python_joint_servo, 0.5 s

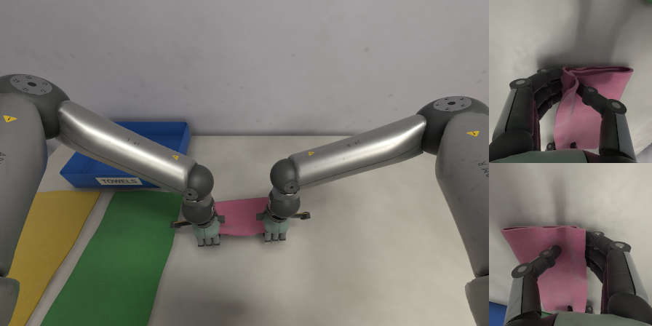R joints 92 23 -118 120 -65 -22 -1, 425 -90 21, 19 1 -98, -98 -7 -19, 27, tips 0 -24 144, 23 21 146, 0 21 147, -23 22 146. L joints 99 20 -127 124 -59 -21 12, 410 111 22, 19 2 -98, 98 7 19, 18, tips 0 16 142, 23 -20 145, 0 -20 145, -23 -19 146. Torso joints 737. Base. Head 0 48. Camera 134 0 662, 67 0 -75, 0 -100 0
right.servo_j([1.612, 0.402, -2.064, 2.088, -1.129, -0.387, -0.014])
right.gripper.move(0.027)
right.move_thumb(0.000, -0.024, 0.144)
right.move_index(0.023, 0.021, 0.146)
right.move_middle(0.000, 0.021, 0.147)
right.move_ring(-0.023, 0.022, 0.146)
left.servo_j([1.728, 0.355, -2.220, 2.156, -1.033, -0.373, 0.211])
left.gripper.move(0.018)
left.move_thumb(0.000, 0.016, 0.142)
left.move_index(0.023, -0.020, 0.145)
left.move_middle(0.000, -0.020, 0.145)
left.move_ring(-0.023, -0.019, 0.146)
torso.move(0.737)
base.move(0.000, 0.000, 0.000)
head.move(-0.002, 0.837)

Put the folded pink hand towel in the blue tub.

right.servo_j([1.609, 0.408, -2.069, 2.094, -1.118, -0.429, -0.018])
right.gripper.move(0.003)
right.move_thumb(0.000, -0.018, 0.144)
right.move_index(0.023, 0.013, 0.147)
right.move_middle(0.000, 0.013, 0.147)
right.move_ring(-0.023, 0.015, 0.146)
left.servo_j([1.726, 0.350, -2.225, 2.158, -1.035, -0.411, 0.218])
left.gripper.move(0.000)
left.move_thumb(0.000, 0.008, 0.140)
left.move_index(0.023, -0.013, 0.145)
left.move_middle(0.000, -0.013, 0.144)
left.move_ring(-0.023, -0.013, 0.144)
